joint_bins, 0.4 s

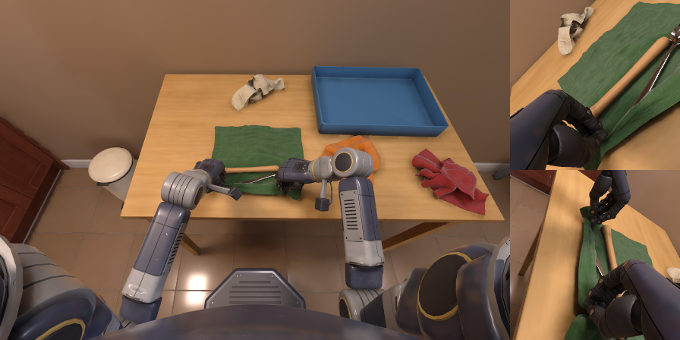R joints 35 3 -36 104 36 -87 -60, 395 -98 898, 2 3 -100, 42 91 3, 0, tips 15 50 120, 23 54 125, 4 55 125, -13 50 122, -27 52 110. L joints -28 -8 11 113 -4 -66 9, 412 112 895, 4 -1 -100, -98 17 -4, 0, tips 14 -51 120, 22 -53 125, 5 -54 125, -13 -49 122, -28 -52 109. Torso joints 677. Base. Head 0 60. Camera 99 0 1522, 50 0 -87, 0 -100 0

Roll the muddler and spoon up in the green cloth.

126 133 127 130 129 127 136 0 128 128 128 128 128 128 128 128 128 128 128 128 128 128 128 129 135 129 129 130 118 124 0 128 128 128 128 128 128 128 128 128 128 128 128 128 128 128 128 128 128 128 128 128
